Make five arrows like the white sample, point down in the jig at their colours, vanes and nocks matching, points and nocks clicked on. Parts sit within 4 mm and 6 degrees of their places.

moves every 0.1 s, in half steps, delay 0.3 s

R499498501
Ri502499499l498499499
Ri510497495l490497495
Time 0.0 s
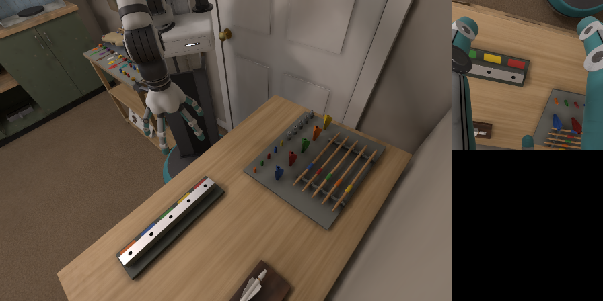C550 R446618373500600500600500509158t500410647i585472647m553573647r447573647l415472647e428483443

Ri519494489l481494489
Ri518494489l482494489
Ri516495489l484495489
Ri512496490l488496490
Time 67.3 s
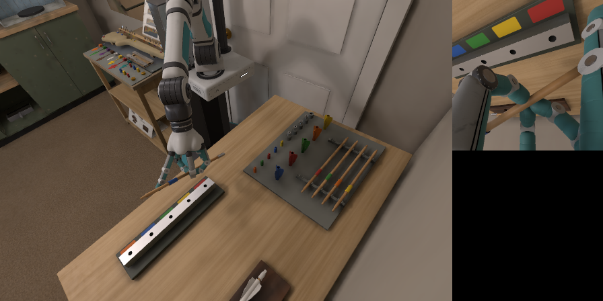C550 R447644346500589454584475452004t500490631i596469643m506508632r494508631l399467640e455554471

R428490497489498512500
R453492499492498509500
R479494500
hold
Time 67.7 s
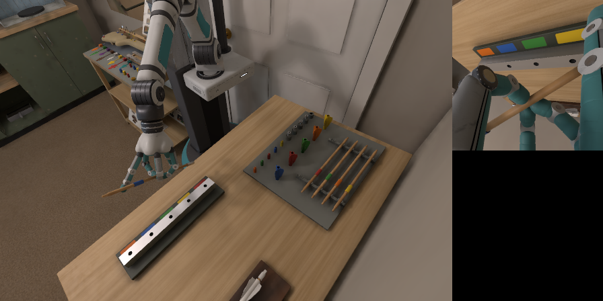C550 R426642343493583445588480457004t500490631i596469643m506508632r494508631l401468640e450554471

hold
hold
hold
hold
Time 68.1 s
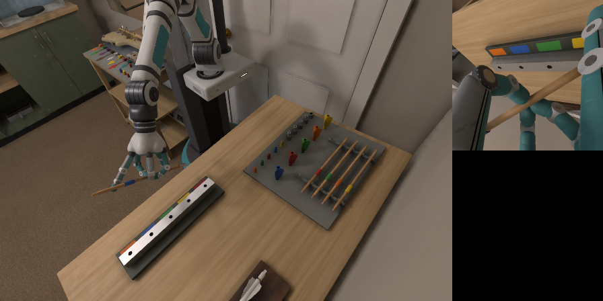C550 R423641343491582444589481458004t500490631i596469643m506508632r494508631l401467640e449554472

R503498503
hold
Rt500515487m493487489
hold
hold
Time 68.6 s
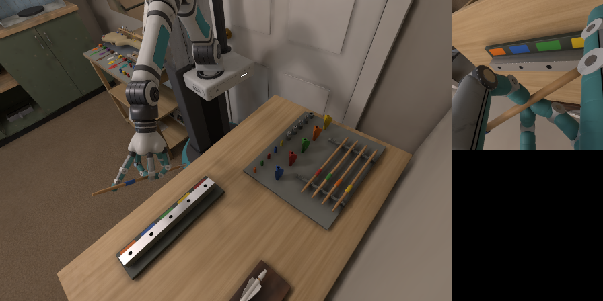C550 R424641343491582444589481458004t500490631i596469643m506508632r494508631l401467640e449554472

R497494495495498503500
R496488483486498506500
R494480471475496513500
R493472459464492519500
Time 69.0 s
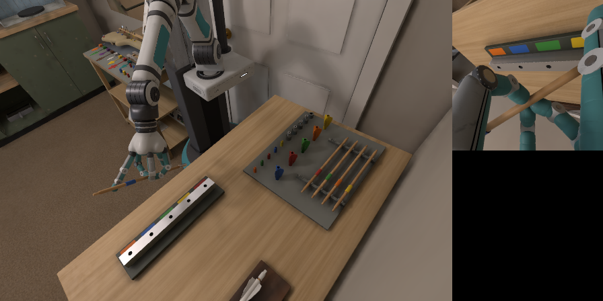C550 R423641342491581442589481459004t500490631i596469643m506508632r494508631l401467640e449554472

R493466454456490522500
R496462453452490524500
R498460458452490524500
R499458462452490524500
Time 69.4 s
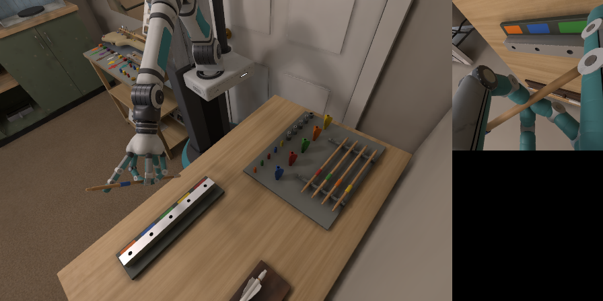C550 R422635333485563424593483468004t500490631i596469643m506508632r494508631l401467640e450554472

R500456467451492526500
R501458472452492524500
R500466473457494521500
R498476472466496518500
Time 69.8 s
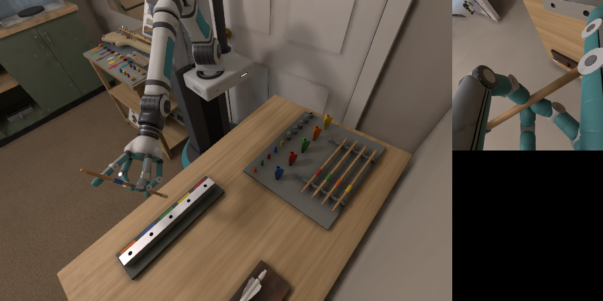C550 R421626324482530406597492479004t500490631i596469643m506508632r494508631l401467640e449556469

R498492466477498511500
R496506462485498505500
R495516463
R494518471
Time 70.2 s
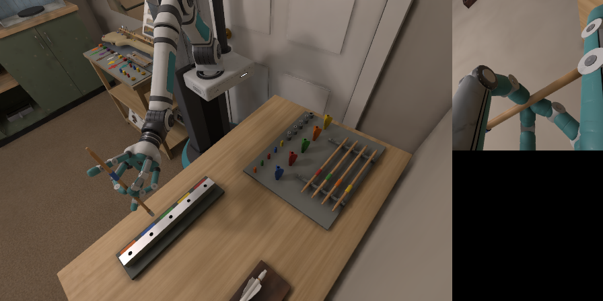C550 R421620317483504401599499483004t500490631i596469643m506508632r494508631l401467640e448561461

R496514483
R498508493
hold
hold
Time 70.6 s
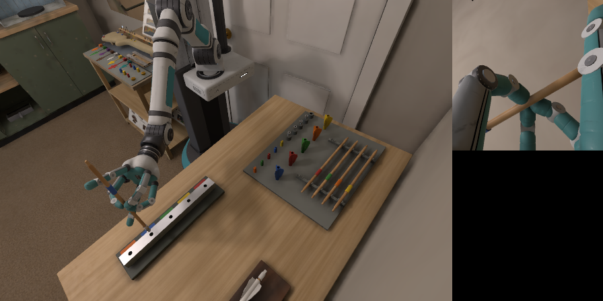C550 R420624310484500401599500484004t500490631i596469643m506508632r494508631l401467640e447567455

R500498503
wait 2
R501500501
R500502500
R501504499503500500500
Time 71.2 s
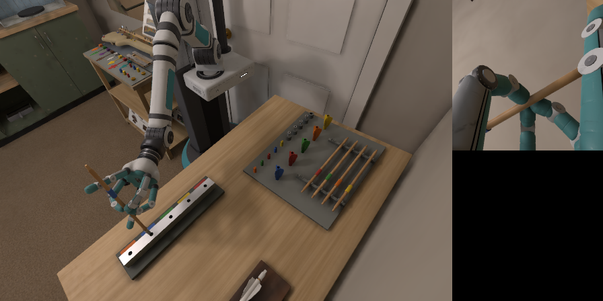C550 R420625309484500401599499484004t500490631i596469643m506508632r494508631l401467640e446567454

R500506497
R501506499
R500508500
R500508503
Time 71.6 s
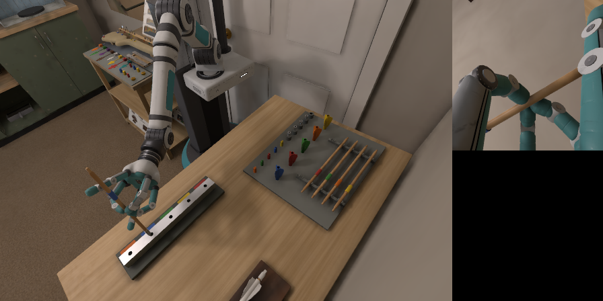C550 R420626308484502401599500484004t500490631i596469643m506508632r494508631l401467640e446568453

R500508503
R500510503
R500514503
R500496503
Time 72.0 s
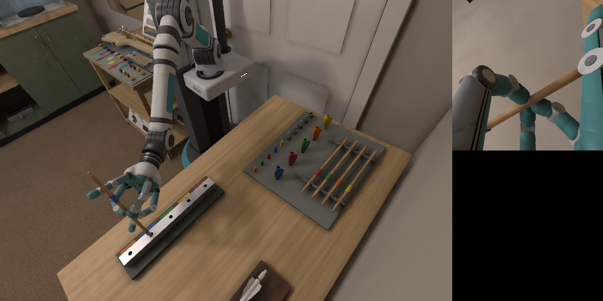C550 R420628308484501401599500484004t500490631i596469643m506508632r494508631l401467640e446569452

hold
hold
hold
hold
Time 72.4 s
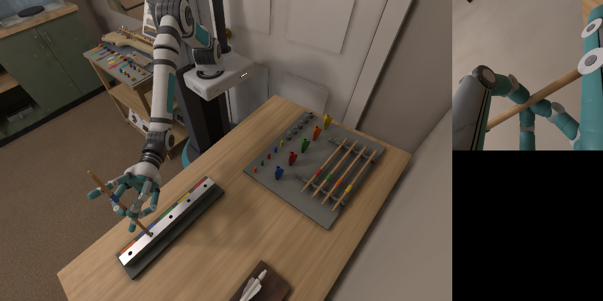C550 R420628308484502401599500484004t500489632i596469643m506508632r494508631l401467640e446569452

hold
R500494503
R500490503501500499500
R500486503
R499484504
R500486503
R500488503
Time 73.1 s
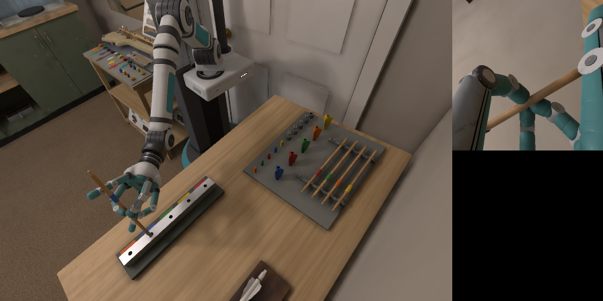C550 R420627308484502401599499484004t500489632i596469643m506508632r494508631l401467640e446568453

hold
hold
hold
hold
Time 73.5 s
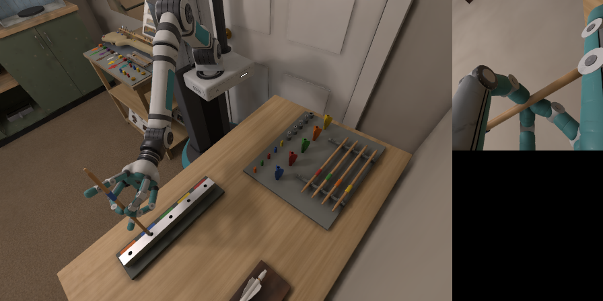C550 R420625308484503401599499484004t500489632i596469642m506508632r494508631l401467640e447568454

hold
hold
Rt501516486m494488490r506490491
R499496504
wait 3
R500498506
R499502507501500499500
R498504506
R498506506
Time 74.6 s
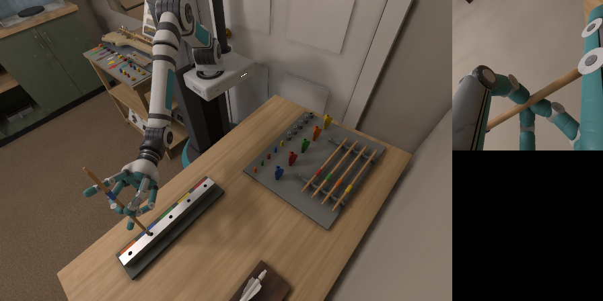C550 R420625308484503401599499484004t500490632i596469642m506508632r494508631l401467640e446568454

R499508504501500501500
R500508503
R500506503
R502506504
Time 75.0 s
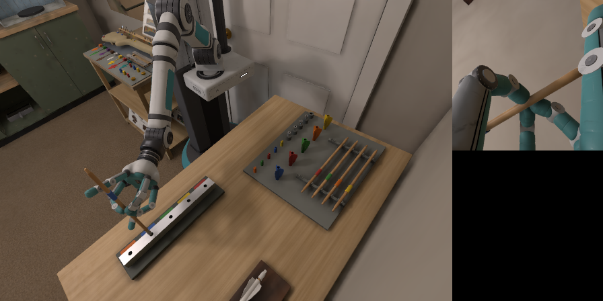C550 R420627309484504401599499484004t500490632i596469642m506508632r494508631l401467640e446568454

R502508504
R500508503
R500508503
R500508503
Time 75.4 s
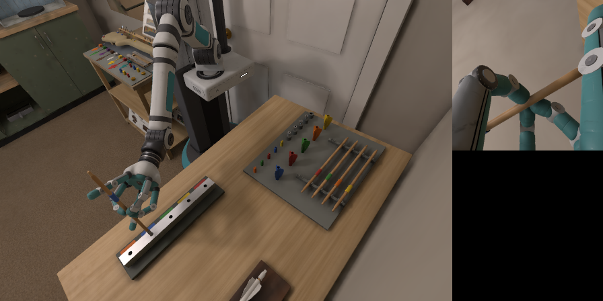C550 R420629309484504401599499484004t500490632i596469642m506508632r494508631l401467640e446569453

R500508503
R500504503
hold
hold
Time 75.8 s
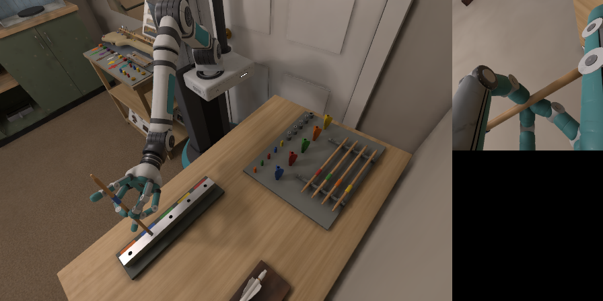C550 R420632309484504401599499484004t500490632i596469642m506508632r494508631l401467640e446570452

hold
R501500501
R501504499
R501506499t501516485r506490492
R503506500t500512489i502499498m496490493r505492494
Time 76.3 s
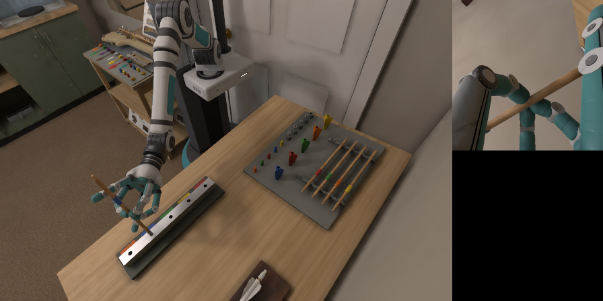C550 R420632309484504401599499484004t500490632i596469642m506508632r494508631l401467640e446570451

R503502500t500504497i501500499m498496498r502497498
Rt500499500i501500500m499500500r500499500
Rm500500499r500500499
Rt500500499m500501499r500501499
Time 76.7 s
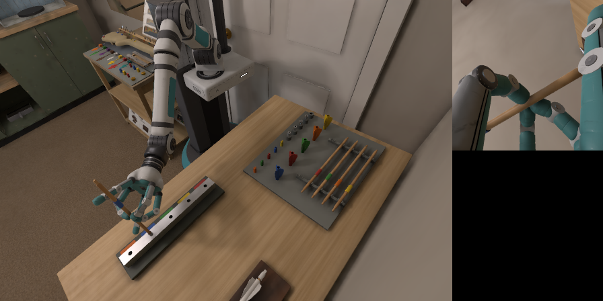C550 R420634308484504401599499484005t500489632i595469643m506508632r494508632l401467640e446571450

Rt500500499m500501499r500501499
Rt500498499i503499498m502503499r498502499l498499499
Rt500495500i507498495m503504500r497503500l495498496
Rt500495500i510497493r497504500l491497493
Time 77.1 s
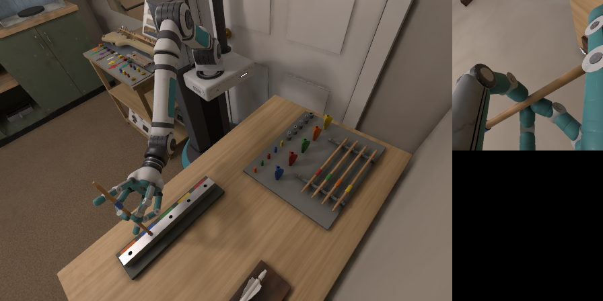C550 R420634308484504401599499484009t500487632i596469642m507509632r493510632l401467640e446571450

Rt500497501i512496491m502503501r498503501
R500498503r499502501
Ri506498495l496499496
Rl496499496
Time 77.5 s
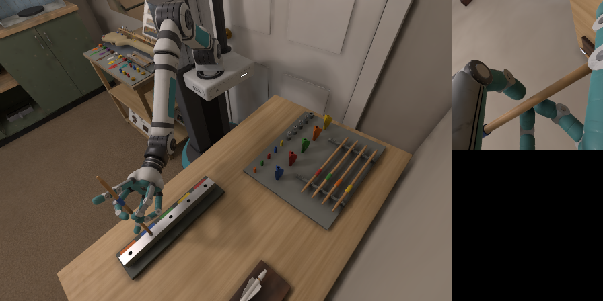C550 R420634308484504401599499484018t500482632i606466636m510513632r490513632l395465636e446571450

R500498506i504499496
R500498508
R502496518l496499497
R507492531500500497500
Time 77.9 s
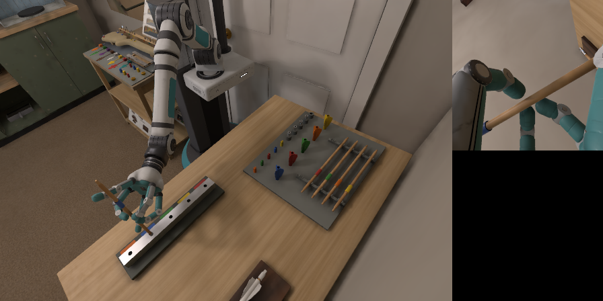C550 R420634308484504401599499484019t500482633i611464631m510514633r490514632l393465634e446571450

R521490540502498491500
R538486545509498484500t500499500m501501500r499502500l497499497
R562490545515496474500
R582494543522496463500
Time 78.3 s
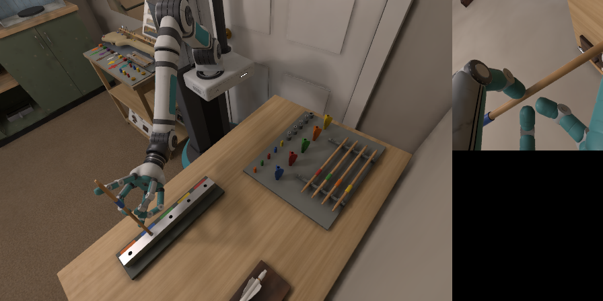C550 R422634313485505401599496484019t500482633i612464629m510514633r490514632l390464632e447567454

R599500545527496457500
R608504548531496456500l499500499
R611510550536496460500
R609516554538496464500
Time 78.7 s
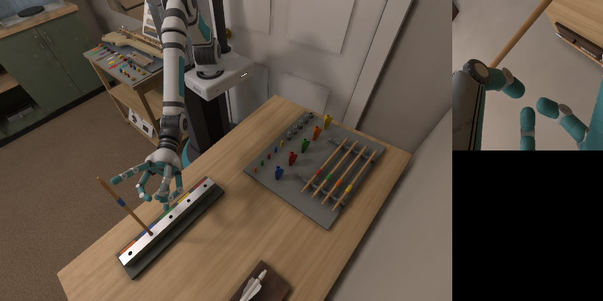C550 R439633323491523403595474485022t500481633i613464629m511515633r489515632l388463630e453558465

R608520559536498468500
R606524562538500472500
R604524566540500476500
R603524570539498481500
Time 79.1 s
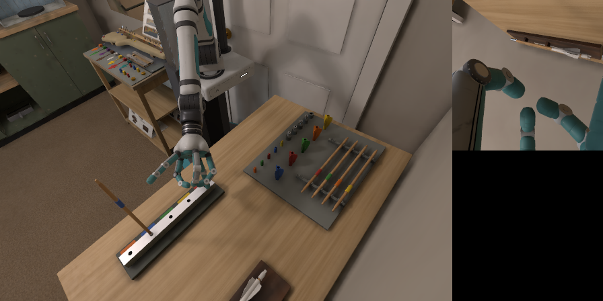C550 R463638334502549413586454477022t500481633i613464629m511515633r489516632l387464629e459552475

R606522573537500482500
R605522575537500485500
R601520576536500489500
R598520579535500491500
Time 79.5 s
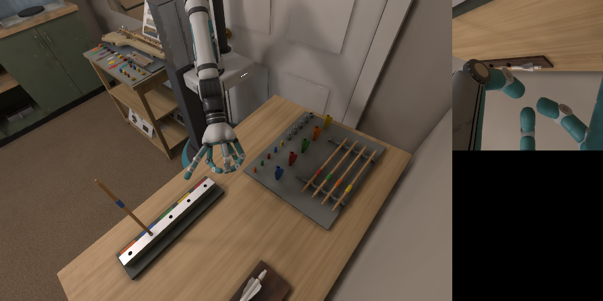C550 R486644350512570429578449462022t500481633i613464629m511515633r489516632l387464629e464549481

R595518582535502494500
R593516582537502495500
R591514584534502498500
R590514585533502500500
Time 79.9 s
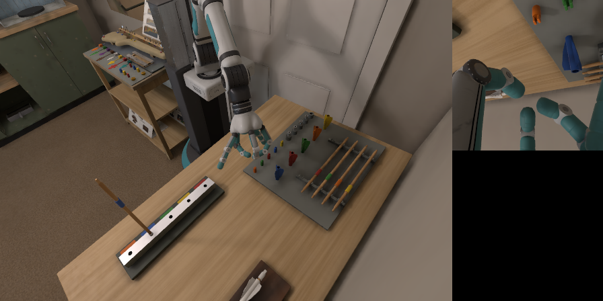C550 R507649367516585449574456449022t500481633i613464629m511515633r489516632l387464629e468548484

R590512588530502502500
R589512590529502504500
R586512593526502504500
R583510593524502506500
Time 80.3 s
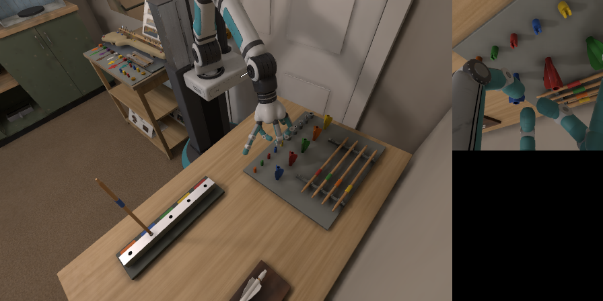C550 R527652387514594470572469438022t500481633i613464629m511515633r489516632l387464629e474549486

R582508594523502507500
R582508594522502509500
R576508592518502510500
R567512587515500510500
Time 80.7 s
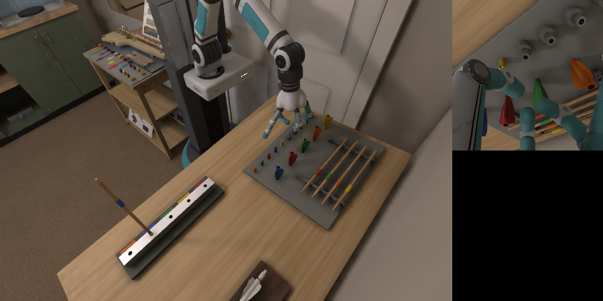C550 R545655407509599487572484432022t500481633i613464629m511515633r489516632l387464629e481550487

R551520569512500508500
R534526549509502505500
R516524525
R505518510503500500500
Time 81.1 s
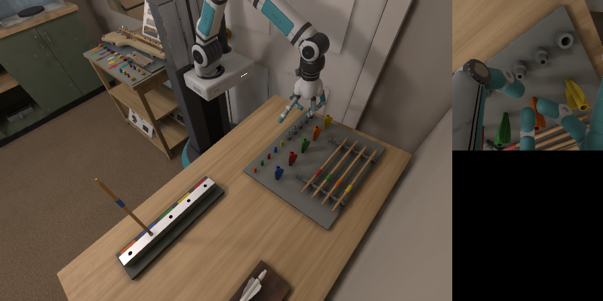C550 R559658426501600498572498431022t500481633i613464629m511515633r489516632l387464629e489552488

R499508501
R499502499
hold
hold
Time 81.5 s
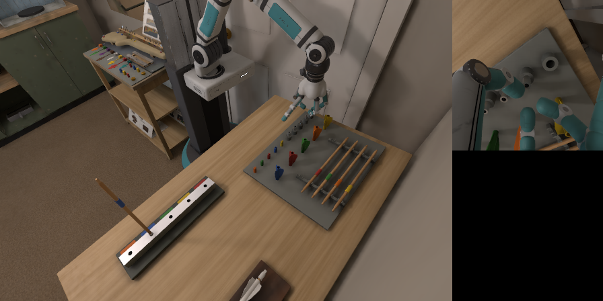C550 R562662429500600500571500430022t500481633i613464629m511515633r489516632l387464629e491554487

hold
hold
R496498499
hold
R496500499
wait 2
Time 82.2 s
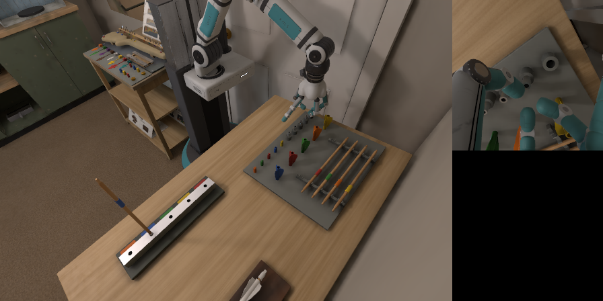C550 R562663429500600500572500430022t500481633i613464629m511515633r489516632l387464629e491554487

hold
R497502500
R497510500
R499520499
R499528499
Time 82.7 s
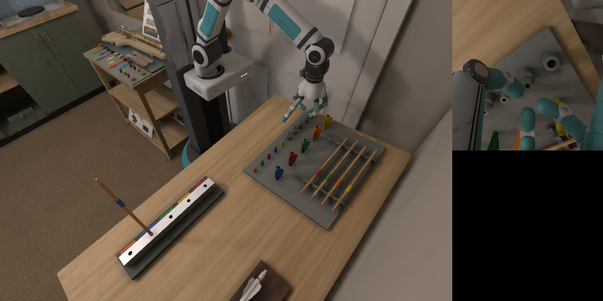C550 R561663429500600500572500430022t500481633i613464629m511515633r489516632l387464629e491554487

R497530500
R497526500
R497518500
R497508500t500502500m499499500r501499500
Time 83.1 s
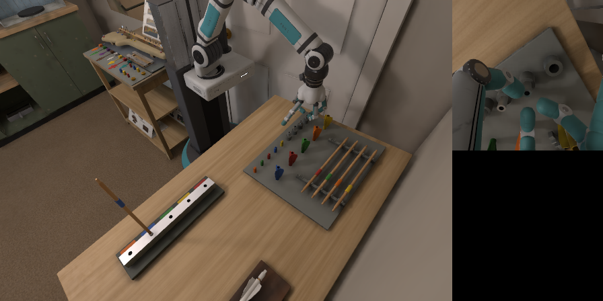C550 R561669429500600500572500430022t500481633i613464629m511515633r489516632l387464629e493555485

R497502500t500505500m497496500r503496500
R497502500t500505500
Rt500505500m497496500r503496500
Rt500505500m497496500r503496500
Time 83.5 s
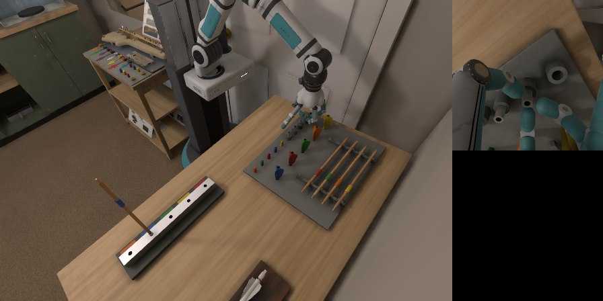C550 R561672429500600500572500430019t500483633i613464629m510514633r489515632l387464629e494556484

Rt500505500m497496500r503496500
Rt500500499m500499500r503496500
R497496500t500502498m499499498r500499499
R497490500t500504497i497501502m498497497r501498498l503501503
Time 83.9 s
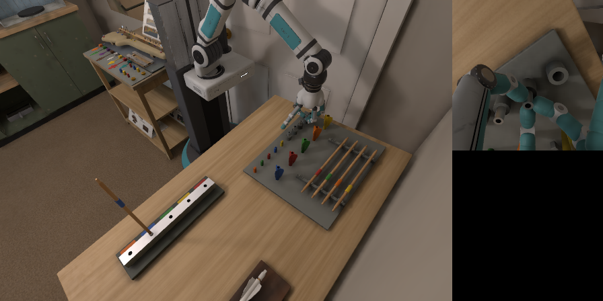C550 R561672429500600500572500430009t500488634i613464629m507510634r493510633l387464629e494556484

R496480502t500505497i494502505m497497497r501498497l506502505
R490468505i494502505r502498498
R478460513i495501504l506502505
R458464527i495501504l506502505
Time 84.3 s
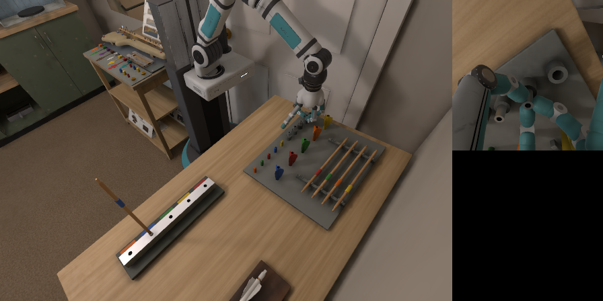C550 R561670429500600500572500430008t500489633i610465631m507510633r493510633l389464631e494556485

R439474539i495502504l506502505
R425496548500498500500t500503498i495502504l506502504
R421514550i495502504m498497498l505501503
R434530541i494502504
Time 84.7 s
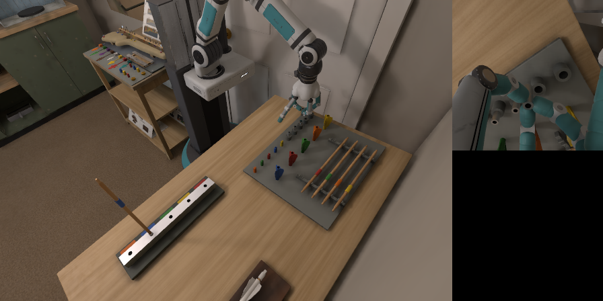C550 R553664434500600500572500430008t500489633i604466636m507510633r493510632l396467637e485550491

R455538530l503501502
R475540516
R490534505
R497522500
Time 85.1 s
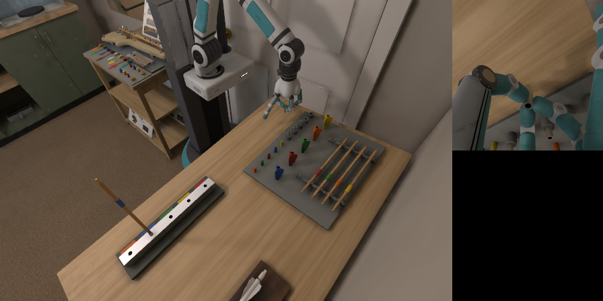C550 R540669443500600500572500431008t500489633i598468641m507510633r493510632l401468640e478547497

R497512500
R496504499r501499499
R493502496
R488502492
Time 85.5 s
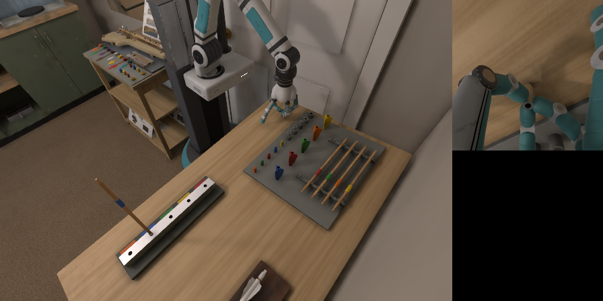C550 R539675443500600500572500431008t500489633i597469641m507510633r493510632l403469641e480547495

R487504491
R487504491
R490504494t500502499m499498499
R493502496t500501499m499499499r501499499
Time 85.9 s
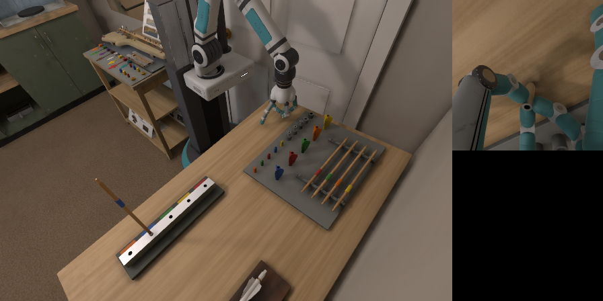C550 R538675442500600500572500431008t500489633i597469641m507510633r493510633l403469641e479547495

Rt500499500m499500500r500500499
Rm500501500
Rt500499500r500501500
Rt500499500m501501500r499501500
